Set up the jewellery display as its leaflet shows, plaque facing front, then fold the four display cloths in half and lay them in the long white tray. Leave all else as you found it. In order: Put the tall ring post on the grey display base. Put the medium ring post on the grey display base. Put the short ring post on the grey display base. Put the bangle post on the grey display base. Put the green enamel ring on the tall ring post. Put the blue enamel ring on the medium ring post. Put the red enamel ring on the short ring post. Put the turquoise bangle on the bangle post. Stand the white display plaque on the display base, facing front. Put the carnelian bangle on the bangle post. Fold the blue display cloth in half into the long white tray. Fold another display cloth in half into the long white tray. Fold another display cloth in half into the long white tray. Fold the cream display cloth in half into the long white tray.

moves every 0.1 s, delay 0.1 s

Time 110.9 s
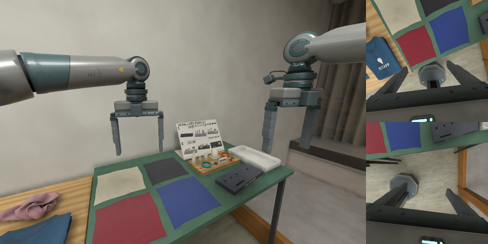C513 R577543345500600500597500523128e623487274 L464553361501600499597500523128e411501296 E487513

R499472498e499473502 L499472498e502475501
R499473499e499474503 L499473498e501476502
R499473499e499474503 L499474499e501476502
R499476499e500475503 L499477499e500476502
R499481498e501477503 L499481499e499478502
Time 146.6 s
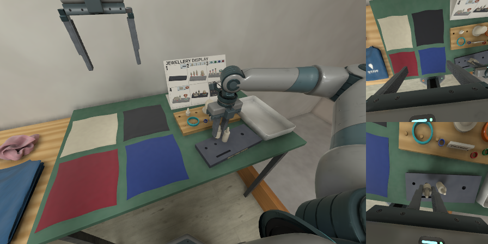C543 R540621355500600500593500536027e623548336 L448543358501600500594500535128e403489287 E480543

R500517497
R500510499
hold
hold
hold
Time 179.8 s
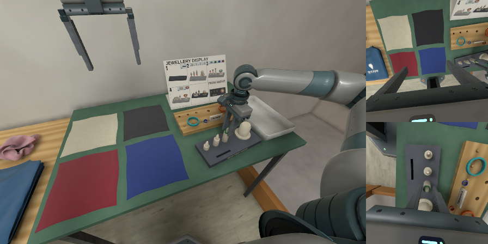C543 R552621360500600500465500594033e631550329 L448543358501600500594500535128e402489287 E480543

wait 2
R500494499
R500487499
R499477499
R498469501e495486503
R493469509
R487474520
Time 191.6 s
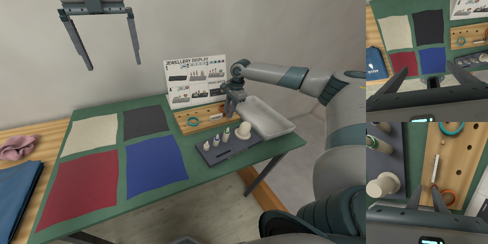C543 R564629402500600500465500593033e620553338 L448543358501600500594500535128e402489287 E480543

R494498514
R495499511
R497499506
hold
hold
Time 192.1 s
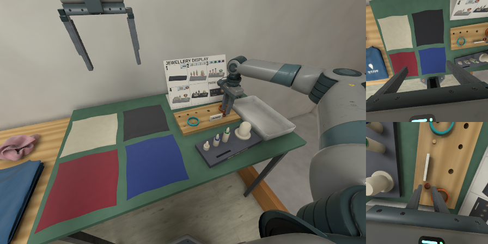C543 R562629408500600500465500594033e615553342 L448543358501600499594500535128e402489286 E480543

hold
R500499499501498500500
R500500499501496500500
R500501499500492500500
R499502499500489500500
R499502499500487500500
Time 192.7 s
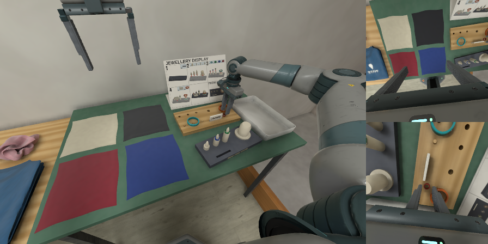C543 R562629408500600500459500591033e615553342 L448543358501600500594500535128e402489287 E480543

R499502498500487500500
R500502498500486500500e497498501
R500503498500486500500
R500503498500486500500
R499503498500487500500
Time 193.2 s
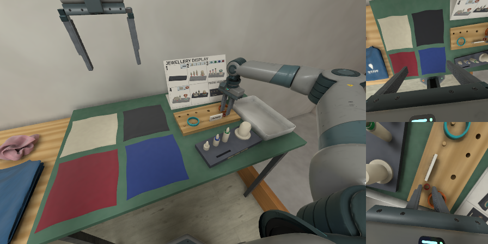C543 R562631408500600500443500582033e615553342 L448543358501600500594500535128e402489286 E480543

R500504499500490500500
R500506499501493500500
R500508499
R499509498
R499506498
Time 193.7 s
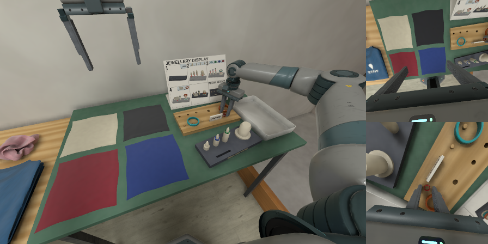C543 R562633408500600500432500573033e615554342 L448543358501600500594500535128e403489286 E480543

R499503499500500500500
hold
hold
hold
R500498498500500500497
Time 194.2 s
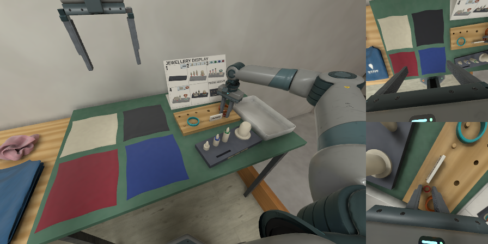C543 R562635408500600500432500573033e615555342 L448543358501600500594500535128e402489286 E480543

hold
R500498499500500500497
hold
R499498499500500500497
hold
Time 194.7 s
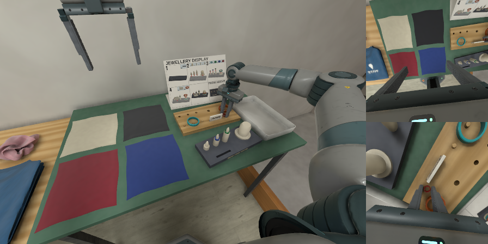C543 R562635408500600500432500573024e615555342 L448543358501600500594500535128e402489286 E480543

R499499498500500500497
hold
R500499499500500500497
hold
hold
hold
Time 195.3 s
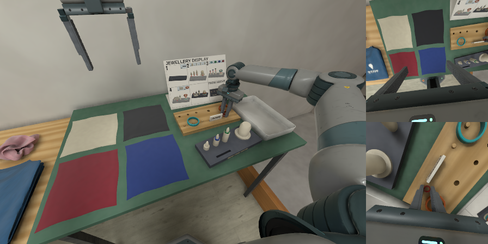C543 R562635408500600500432500573022e615555342 L448543358501600500594500535128e402489287 E480543

R499493498
R499486498
R499476499
R499469499
R499463499
R499460496
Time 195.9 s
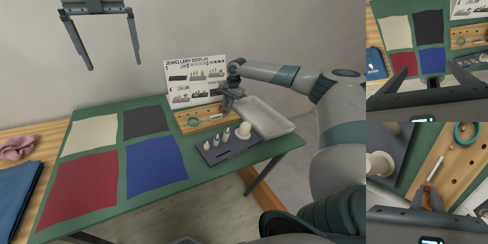C543 R562629408500600500432500573022e616553342 L448543358501600499594500535128e402489286 E480543

R495457489500502499500e500482499
R489458479500504499500
R480469465500506500500
R474484453500508500500
R470496446500509500500
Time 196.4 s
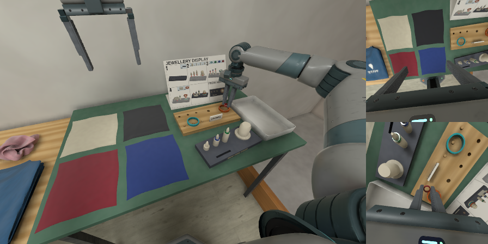C543 R559613403500600501435500576022e617546340 L448543358501600499594500535128e402489286 E480543

R469500444499510500500
R468501443499510500500e501499499
R468501443499510500500e498496501
R467500443499510500500
R467500443499511501500
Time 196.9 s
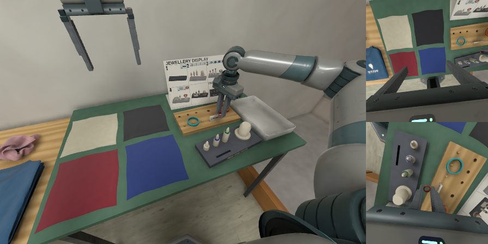C543 R545612377501600501447499585022e620545338 L448543358501600499594500535128e402489287 E480543

R467500443499511501500
R468501444499510501500
R471503448499509500500
R475505455499508500500
R482512468499506500500e485502510
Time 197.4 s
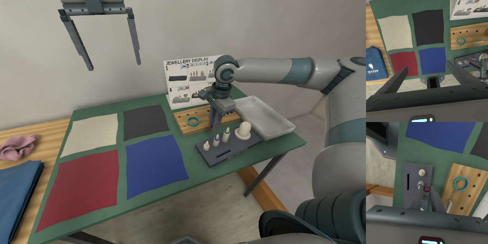C543 R533613356500600501460499591022e616545341 L448543358501600499594500535128e403489287 E480543

R489519481e490506507
R495522491
R498519496
R499511498
hold
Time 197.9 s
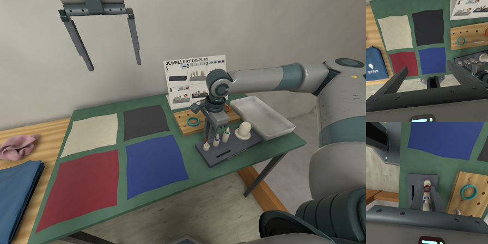C543 R528620348500600500464500593022e612547344 L448543358501600499594500535128e403489287 E480543

hold
hold
R500499499
hold
hold
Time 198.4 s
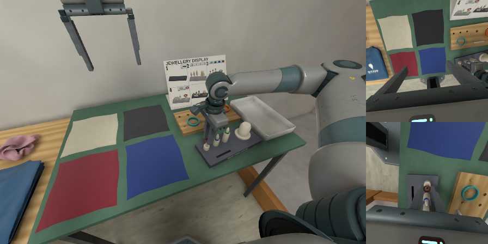C543 R528622348500600500464500593022e612548344 L448543358501600500594500535128e403489287 E480543

R500499499
hold
R500499499
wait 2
R499502500
R499505500
R499508500
R499509499
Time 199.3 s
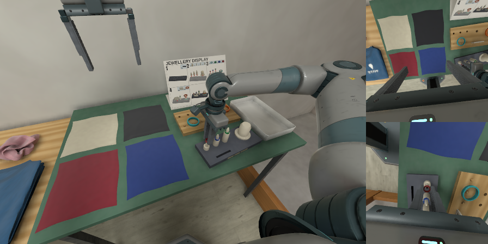C543 R528623348500600500464500593022e612549344 L448543358501600500594500535128e403489287 E480543

R499510499
R499510499
R499510499
R499510499
R499509498
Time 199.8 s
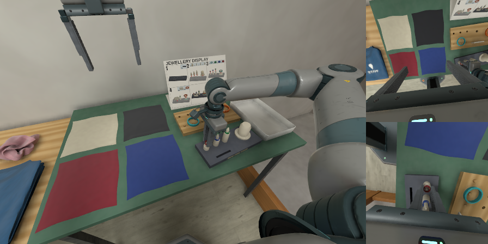C543 R528627349500600500464500593022e612551344 L448543358501600500594500535128e403489287 E480543

R500508498
R500505499
R500502499
hold
hold
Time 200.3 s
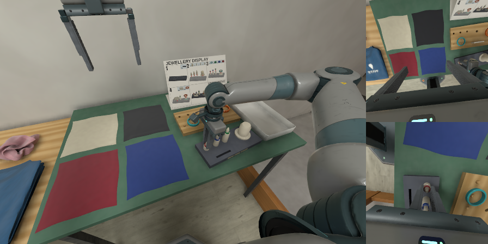C543 R528630348500600500464500593022e612552344 L448543358501600500594500535128e403489287 E480543

hold
hold
hold
R499498498
hold
hold
hold
R499499499500500500511
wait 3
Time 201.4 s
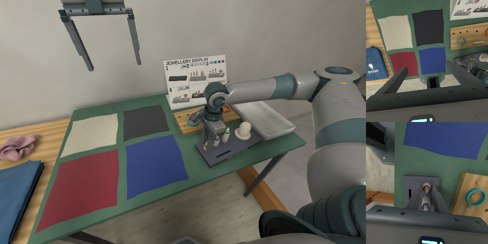C543 R528630348500600500464500593033e612552344 L448543358501600500594500535128e403489287 E480543

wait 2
R500494499
R500487499
R500475499
R499467500500500500507
R495466510e495483502
R492471524500500500513e489484505
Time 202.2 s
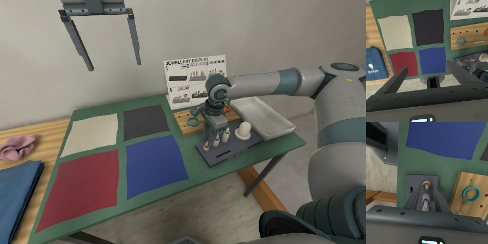C543 R528621349500600500464500593040e612548344 L448543358501600500594500535128e403489287 E480543

R487483540e484490509
R485494550500500500512e479498512
R483501555e475500514
R483503557501500500512
R482504558
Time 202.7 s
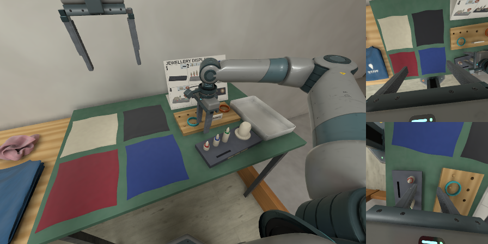C543 R523617367500600499464501593076e606545347 L448543358501600500594500535128e403489287 E480543

R482504557502500500509
R484507552
R487511544
R491518530
R495524516
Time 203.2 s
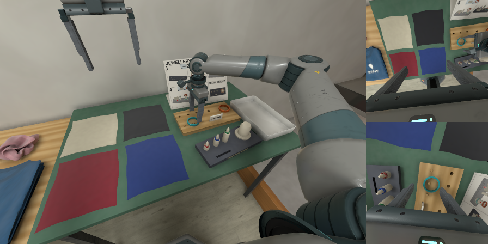C543 R516621391500600499464501593086e592548354 L448543358501600500594500535128e403489286 E480543

R497525505e493511503
R499520501
R499511499
hold
hold
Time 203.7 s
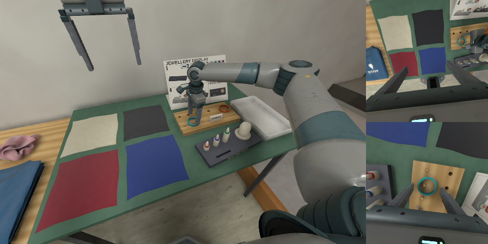C543 R515629393500600500464500593086e591551354 L448543358501600500594500535128e403489286 E480543

R500499499
hold
R500500499
R499502499
R499506499
R499510499
R500513499
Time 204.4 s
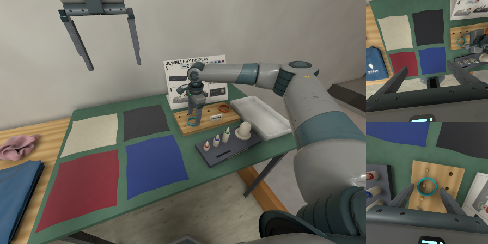C543 R515630393500600500464500593086e591552354 L448543358501600500594500535128e403489287 E480543

R500512499
R500510498
hold
R499502498
R499500499
